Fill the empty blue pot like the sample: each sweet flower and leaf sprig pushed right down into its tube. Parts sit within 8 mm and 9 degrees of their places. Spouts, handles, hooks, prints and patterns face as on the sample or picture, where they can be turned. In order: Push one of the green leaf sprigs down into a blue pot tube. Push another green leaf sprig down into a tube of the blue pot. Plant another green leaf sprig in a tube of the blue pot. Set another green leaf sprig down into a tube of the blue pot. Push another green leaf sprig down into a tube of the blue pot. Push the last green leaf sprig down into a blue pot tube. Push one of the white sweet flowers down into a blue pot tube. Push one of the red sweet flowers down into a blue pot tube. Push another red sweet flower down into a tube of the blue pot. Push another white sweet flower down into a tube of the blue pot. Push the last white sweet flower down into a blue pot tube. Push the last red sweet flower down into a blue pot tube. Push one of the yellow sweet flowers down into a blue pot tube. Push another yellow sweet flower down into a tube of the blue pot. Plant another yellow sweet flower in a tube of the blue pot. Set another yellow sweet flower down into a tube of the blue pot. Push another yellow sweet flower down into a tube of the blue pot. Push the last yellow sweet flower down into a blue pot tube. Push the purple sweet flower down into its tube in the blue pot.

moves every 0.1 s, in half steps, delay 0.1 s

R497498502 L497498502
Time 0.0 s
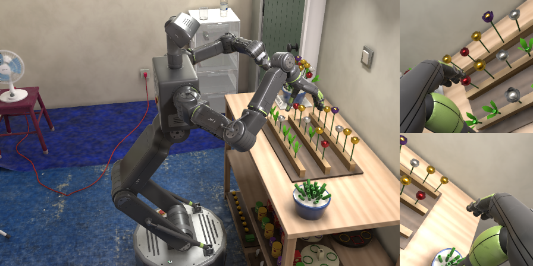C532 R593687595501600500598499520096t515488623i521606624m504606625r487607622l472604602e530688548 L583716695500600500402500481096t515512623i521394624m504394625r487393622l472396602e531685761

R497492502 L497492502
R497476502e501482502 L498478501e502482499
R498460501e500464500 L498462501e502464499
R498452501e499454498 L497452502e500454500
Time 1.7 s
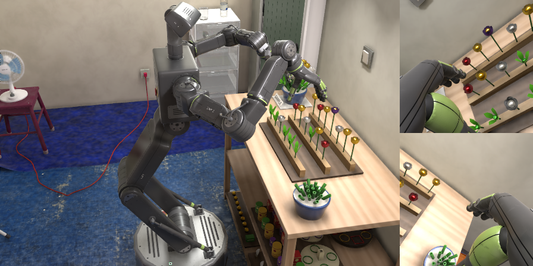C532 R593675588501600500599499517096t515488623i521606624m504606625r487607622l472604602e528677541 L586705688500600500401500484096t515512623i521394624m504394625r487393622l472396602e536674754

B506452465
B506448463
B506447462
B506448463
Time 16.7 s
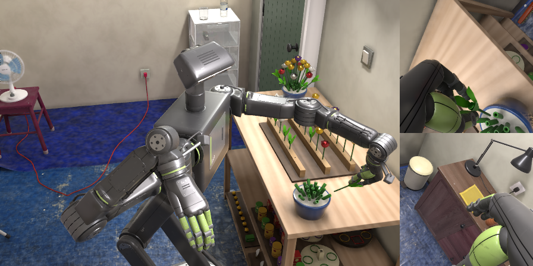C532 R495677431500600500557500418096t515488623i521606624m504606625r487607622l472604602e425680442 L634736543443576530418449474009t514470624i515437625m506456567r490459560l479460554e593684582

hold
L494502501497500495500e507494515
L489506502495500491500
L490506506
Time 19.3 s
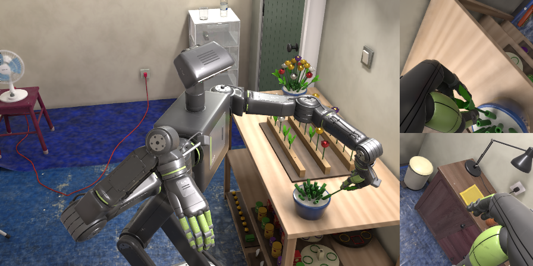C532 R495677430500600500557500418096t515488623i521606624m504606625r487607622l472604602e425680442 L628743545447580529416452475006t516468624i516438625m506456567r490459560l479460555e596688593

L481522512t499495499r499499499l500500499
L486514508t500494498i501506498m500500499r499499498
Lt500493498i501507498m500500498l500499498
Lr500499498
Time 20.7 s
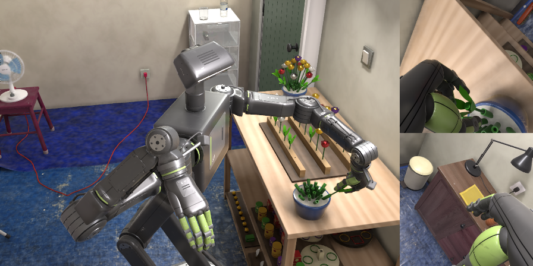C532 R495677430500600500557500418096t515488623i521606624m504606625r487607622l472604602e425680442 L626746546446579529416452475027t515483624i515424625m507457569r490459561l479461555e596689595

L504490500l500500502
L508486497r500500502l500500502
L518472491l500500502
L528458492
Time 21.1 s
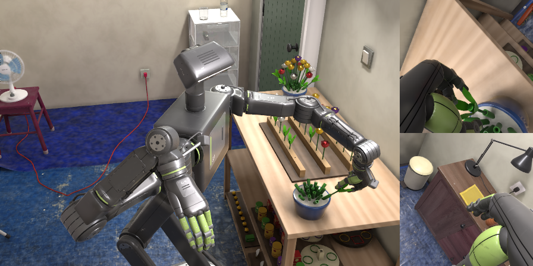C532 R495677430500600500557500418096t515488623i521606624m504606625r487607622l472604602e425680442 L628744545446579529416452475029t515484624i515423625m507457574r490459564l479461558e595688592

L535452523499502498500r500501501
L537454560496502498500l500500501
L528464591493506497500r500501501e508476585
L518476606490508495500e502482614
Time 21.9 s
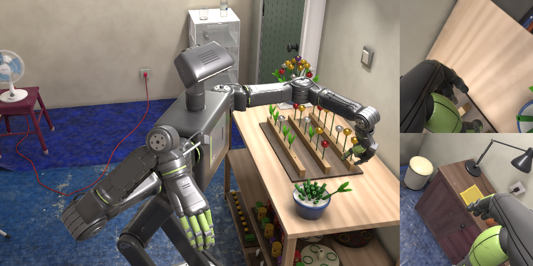C532 R495677431500600500557500418096t515488623i521606624m504606625r487607622l472604602e425680442 L638731573453585525412455487029t515484624i515423625m507457574r490460566l479461560e594681621

L493490610489512493500
L489490608489512493500
L484492611490512495500
L481494610490514495500
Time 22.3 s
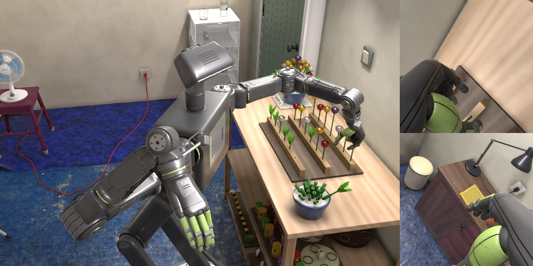C532 R495677430500600500557500418096t515488623i521606624m504606625r487607622l472604602e425680442 L637729600461590521408460501029t515484624i515423625m507457574r490460566l479461560e581683651

L479494607489514493500
L476494606489512493500
L474496606490512492500
L471496605490514492500
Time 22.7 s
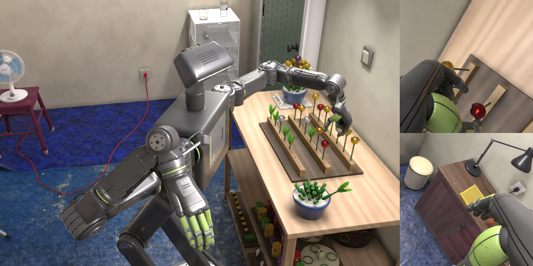C532 R495677431500600500557500418096t515488623i521606624m504606625r487607622l472604602e425680442 L633729620467593517407465512029t515484624i515423625m507457574r490460566l479461560e568683664

L468496604490514492500
L465498604491512494500
L461498601491512494500
L460498600492514491500e414500532
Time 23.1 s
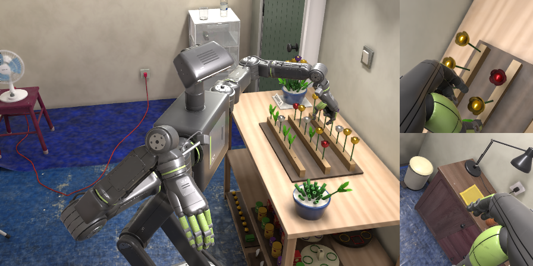C532 R495677431500600500557500418096t515488623i521606624m504606625r487607622l472604602e425680442 L626729643474596514407472524029t515484624i515423625m507457574r490460566l479461560e549683676

L458500599492514491500e419504524
L455502598492514491500e424506518
L452502598493514493500e431504514
L451502596493514493500e439510505
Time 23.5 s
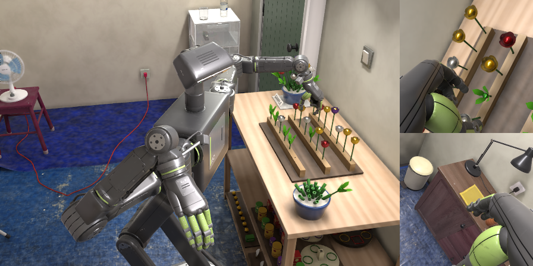C532 R495677431500600500557500418096t515488623i521606624m504606625r487607622l472604602e426680441 L617729665483598509408480535029t515484624i515423625m507457574r490460566l479461560e530683682

L447504594492514491500
L445506593492516491500
L444508589495516491500
L441510588495514491500
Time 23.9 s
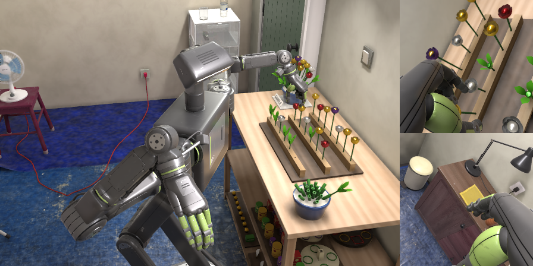C532 R495677431500600500557500418096t515488623i521606624m504606625r487607622l472604602e425680442 L606730686491599505412489546029t515484624i515423625m507457574r490460566l479461560e518685683

L440512586495514491500
L439518584495514491500
L444532572497510495500
L452544560498508497500
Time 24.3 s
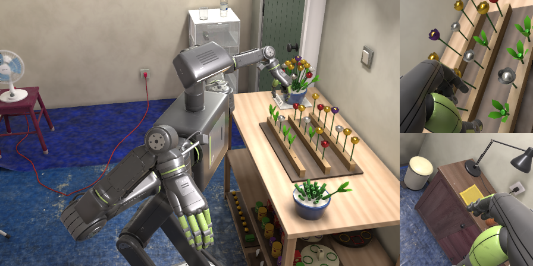C532 R495677431500600500557500418096t515488623i521606624m504606625r487607622l472604602e426680442 L593733706498600501417498555029t515484624i515423625m507457574r490460566l479461560e512688683

L473548533
L494546509
L502526499
hold
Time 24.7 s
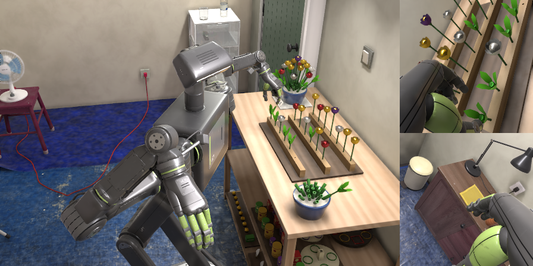C532 R495677431500600500557500418096t515488623i521606624m504606625r487607622l472604602e426680442 L586744714500600499419501558029t515484624i515423625m507457574r490460566l479461560e513692682

hold
L501498497
hold
L502504503
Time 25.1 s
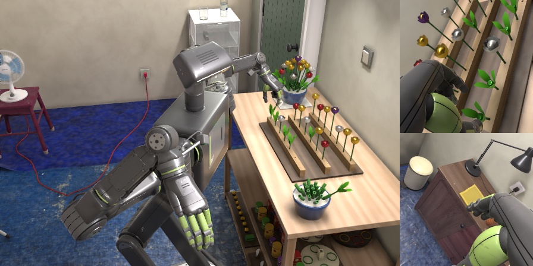C532 R495677431500600500557500418096t515488623i521606624m504606625r487607622l472604602e426680442 L586745714500600500419500558029t515484624i515423625m507457574r490460566l479461560e513692682

L505512516
L506522517500502500500
L505532509
L503538501
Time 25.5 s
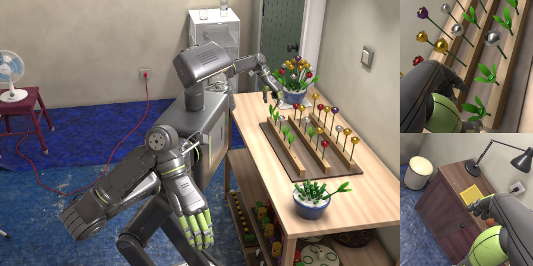C532 R495677431500600500557500418096t515488623i521606624m504606625r487607622l472604602e426680442 L587749717500600500419500559029t515484624i515423625m507457574r490460566l479461560e518694682

L500536500
L499526498
hold
R502500496
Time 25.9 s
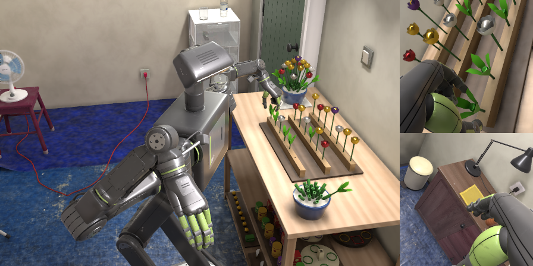C532 R495677431500600500557500418096t515488623i521606624m504606625r487607622l472604602e426680442 L587756718500600500419500559029t515484624i515423625m507457574r490460566l479461560e519696682

hold
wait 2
L502498496
L504498495
L504498495
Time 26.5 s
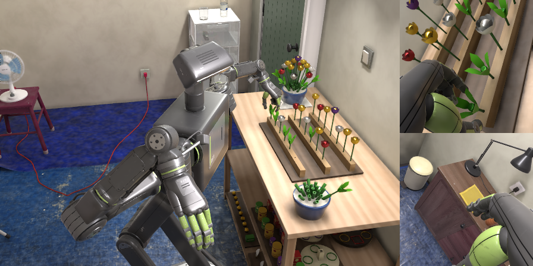C532 R495677431500600500557500418096t515488623i521606624m504606625r487607622l472604602e426680442 L587756718500600500419500559029t515484624i515423625m507457574r490460566l479461560e519696682

hold
hold
L501498497t500496500i500504500
Lt500488500i500512500
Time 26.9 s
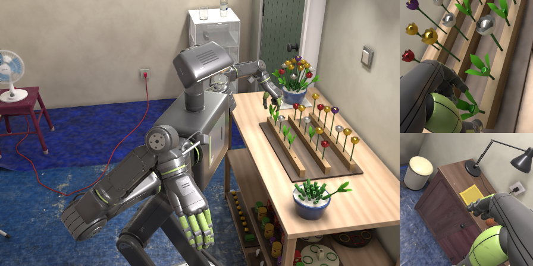C532 R495677431500600500557500418096t515488623i521606624m504606625r487607622l472604602e426680442 L587756717500600500419500559029t515484624i515423625m507457574r490460566l479461560e519696682

Lt500488500i500512500
Lt500489500i501513500
Lt500500499i500503500
Lt500496498i501506498m500500499r500500499l500500499
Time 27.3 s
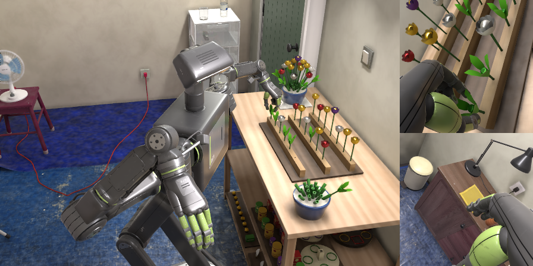C532 R495677431500600500557500418096t515488623i521606624m504606625r487607622l472604602e426680442 L587756717500600500419500559015t515475625i515433626m507457574r490460566l479461560e519696682

Lt501493498i501507497m500500497r500500497l501500497
Lt501490498i501508498
L501494497t501492499i501506499m500500497r500500497l501499497
L501476497t500495499i500504499m500500497r500500497l500500497
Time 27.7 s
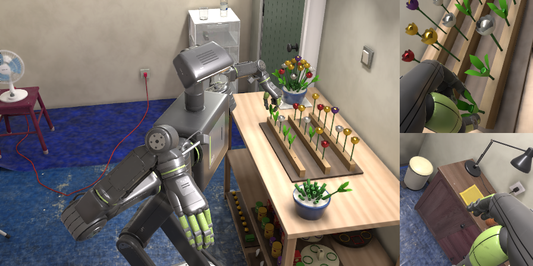C532 R495677431500600500557500418096t515488623i521606624m504606625r487607622l472604602e426680442 L587756717500600500419500559014t515475624i515434625m507457571r490460563l479461557e519696682

L502452499m500500497l500499498
L502424499r499499498
L502402496
L501392494503500501500
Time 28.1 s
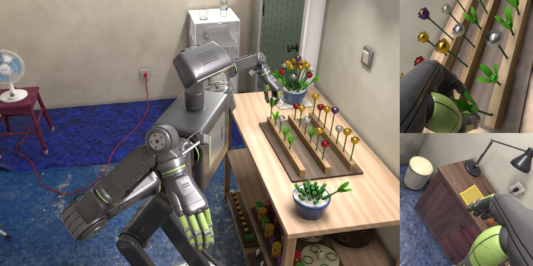C532 R495677431500600500557499418096t515488623i521606624m504606625r487607622l472604602e426680442 L587744717500600500419500559014t515474624i515434625m507457568r490459560l479460555e517693683

L501392494504502500500
L503390493506502501500t500495499i501505499
L506392491508502502500t500494499i501506499m500499500
L526414474510504501500m500499499l500499499
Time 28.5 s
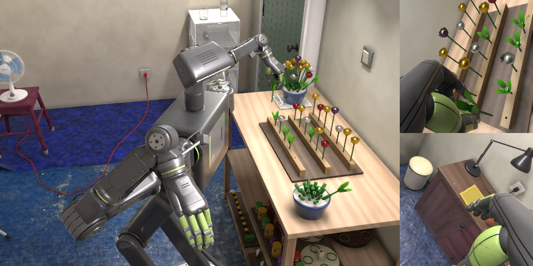C532 R495677431500600499557499418096t515488623i521606624m504606625r487607622l472604602e426680442 L587720717500600503420498559014t515474624i515434625m507457568r490459560l479460555e516685683

L552440454510504501500t500493499i501507499m500499498r500499499
L572464437508504502500r500499498l500499498
L581484429507504500500t500494499i500506499m500500498
L579494423509504499500t500496499i500504499m499500500l501500500
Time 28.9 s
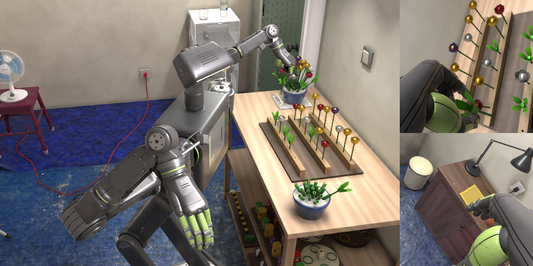C532 R495677431500600500557500418096t515488623i521606624m504606625r487607622l472604602e426680441 L601708705500599511422493562014t515474624i515434626m507456566r490458558l478459553e523681683

L574498419510502501500m500500501r500500501l501501501
L571500416510502501500m500500502
L567500414509504499500r500500502l500501501
L564502409509504499500
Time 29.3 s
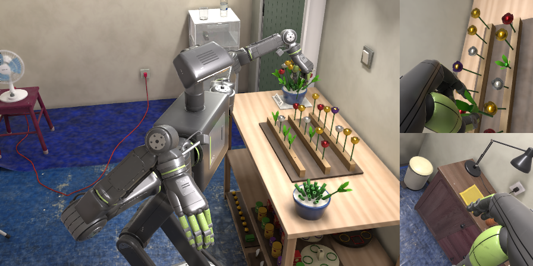C532 R495677431500600500557500418096t515488623i521606624m504606625r487607622l472604602e426680442 L614708689499598518423488562014t515474624i515434625m507456567r490458559l479460554e529680682

L561504408509504499500
L557504406509504499500
L551506403508504502500
L547506401508504502500
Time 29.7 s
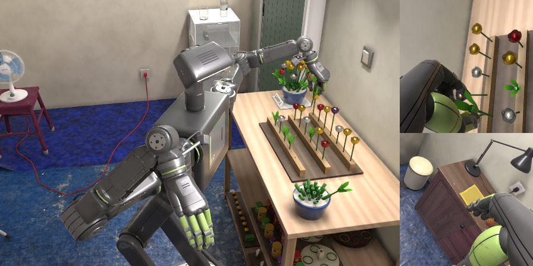C532 R495677431500600500557500418096t515488623i521606624m504606625r487607622l472604602e426680442 L627709669500597524425484564014t515474624i515434625m507456567r490458560l478460554e539681680

L544506400509502499500
L537508400509502499500
L533508397510504501500e561504469
Re497496507 L530508397510504501500e562500464
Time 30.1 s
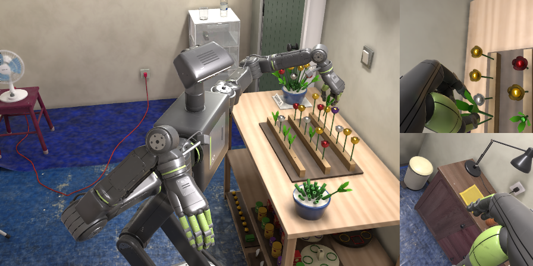C532 R495677431500600500557500418096t515488623i521606624m504606625r487607622l472604602e426680442 L636711648499595531426479564014t515474624i515434625m507456567r490458560l478460554e552683675

L526510394507504500500
L519510394508504502500
L515510395508504502500
L511512392510502501500
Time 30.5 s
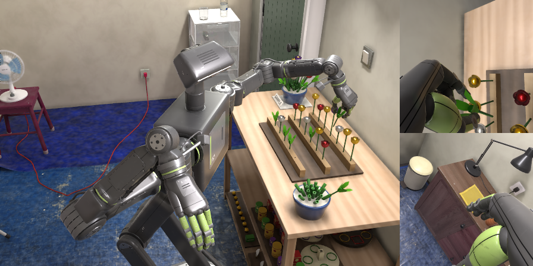C532 R495677431500600500557500418096t515488623i521606624m504606625r487607622l472604602e425680442 L642714622499592538429473564014t515474624i515434625m507456567r490458560l478460554e569684663

L507512393510502501500
L501512391508504502500e555498440
L496512394508504502500
L490512396508504502500
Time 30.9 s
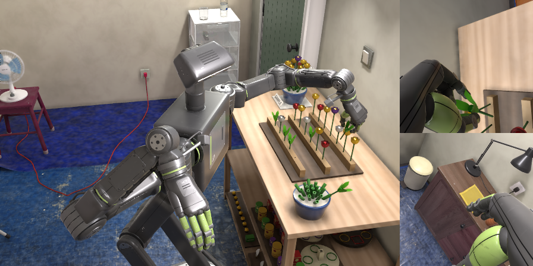C532 R495677430500600500557500418096t515488623i521606624m504606625r487607622l472604602e425680442 L643716601499590544430467564014t515474624i515434625m507456567r490458560l478460554e579684653

L487514395507502500500
L483516396508502502500
L476516397508504502500
L470516398508504502500e533494416
